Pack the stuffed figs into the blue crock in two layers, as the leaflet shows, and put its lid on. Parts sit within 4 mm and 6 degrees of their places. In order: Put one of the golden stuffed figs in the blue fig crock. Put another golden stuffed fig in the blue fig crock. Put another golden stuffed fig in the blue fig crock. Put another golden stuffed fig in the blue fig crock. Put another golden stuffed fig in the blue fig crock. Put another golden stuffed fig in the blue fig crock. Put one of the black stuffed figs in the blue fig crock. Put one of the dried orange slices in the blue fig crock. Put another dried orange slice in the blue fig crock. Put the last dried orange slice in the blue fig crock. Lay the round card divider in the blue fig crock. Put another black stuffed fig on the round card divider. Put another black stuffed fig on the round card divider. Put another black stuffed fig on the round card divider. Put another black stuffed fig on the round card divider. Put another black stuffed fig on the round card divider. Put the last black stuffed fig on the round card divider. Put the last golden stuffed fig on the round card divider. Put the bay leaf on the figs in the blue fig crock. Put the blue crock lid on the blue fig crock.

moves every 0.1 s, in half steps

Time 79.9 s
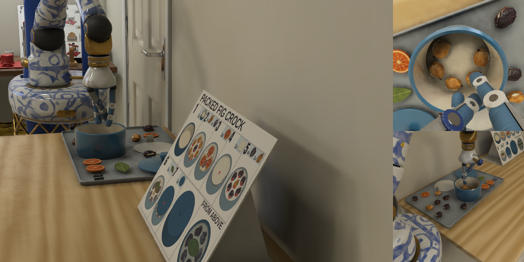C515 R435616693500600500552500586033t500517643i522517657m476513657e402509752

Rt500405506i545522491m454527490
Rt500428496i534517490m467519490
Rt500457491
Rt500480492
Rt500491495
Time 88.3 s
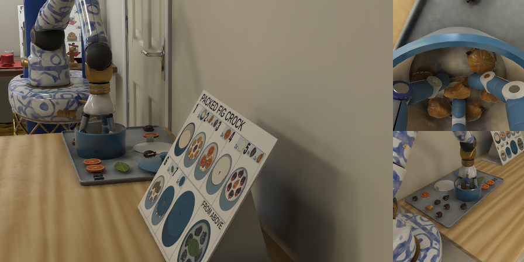C515 R436635693500600500593500537027t500479647i519511646m481511646e411517748

Rt500499500i500500501m499500500
Rt500498500i501500501m499501500
Rt500498500i502501500m498501500
hold
Rt500499500m499500500
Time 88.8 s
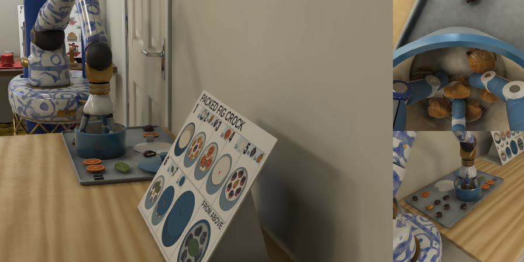C515 R436635693500600500593500537031t500477647i520512647m479512647e411517748

hold
R500496500
R500482500
R500468500500506500500
R500468500500530500500
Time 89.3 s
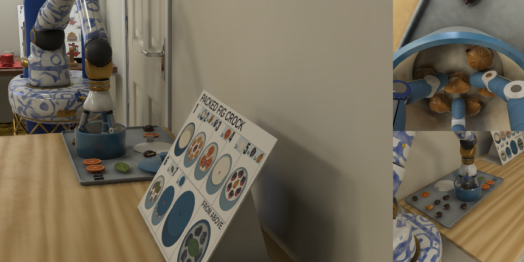C515 R436631693500600500593500536032t500476647i521512647m479512647e411515749

R500476500500556500500
R500482500500568500500
R500486500500562500500
R500492500500538500500
R500498500
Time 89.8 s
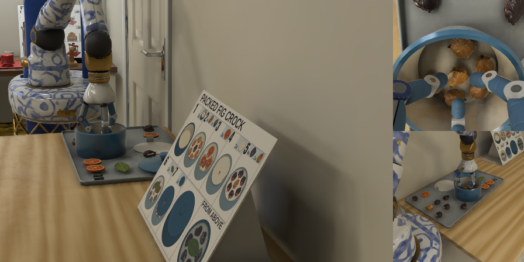C515 R436627693500600500599499488032t500476647i521512647m479512647e413514753

hold
hold
Rt500503500m501500501
Rt500517500i497500503m500500504
Rt500537495i499503508m499500508
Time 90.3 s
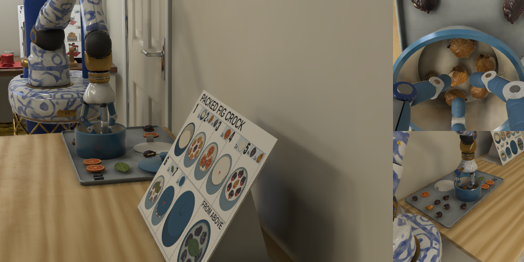C515 R436627693500600500599500487026t500487647i520513649m478513650e413514753

Rt500548486i493500507m505496507
Rt500537485i492499504
Rm506496501
Rt500507495i498499501m504497500
Rt500505496i498499500
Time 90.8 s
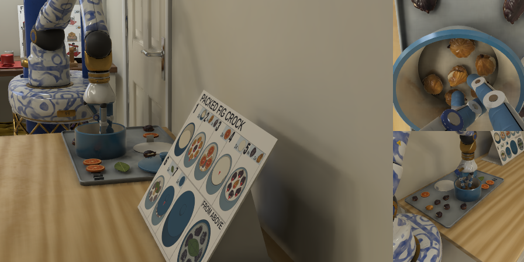C515 R436627693500600500599500487030t500531632i515513656m483509656e413514753

Rm502499500
R505508496502496507500
R516524492504490518500
R516528492505488521500
R500520500
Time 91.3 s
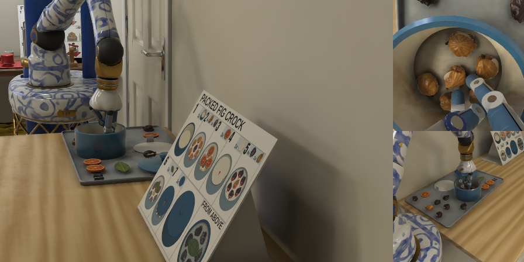C515 R438631692490599502599511494030t500534630i513513655m485508656e419519751

R482510507500496503500
R477502508500492500500
R477500508500490500500
R476500509500492500500
R474500511500494500500
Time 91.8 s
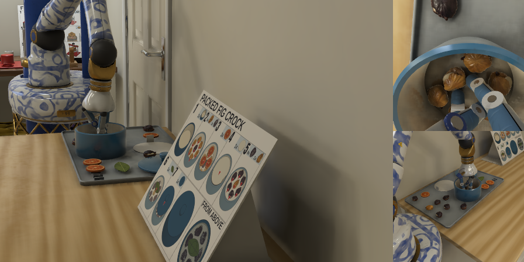C515 R431632694489599502599511500030t500534630i513513655m485508656e417518751

R477498508
R482498504
hold
hold
hold
R496500502500498500500
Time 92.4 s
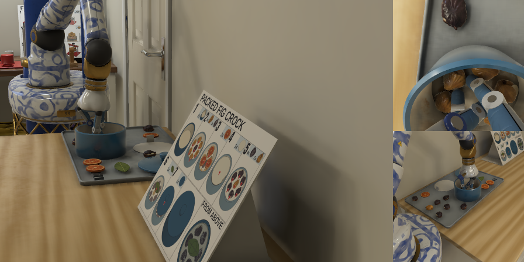C515 R428632695489599502599511501030t500534630i513513655m485508656e415516752

R492500504500496500500
R492500504
R498496503
R508484499
R518466496500500497500
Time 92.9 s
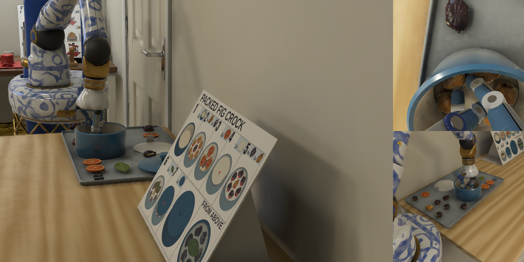C515 R428631696489599501599511503030t500534630i513513655m485508656e414515752

R526448495499500492500e494480518
R532436491500500487500
R530442490500500487500
R520456490498500489500
R511476496499500492500
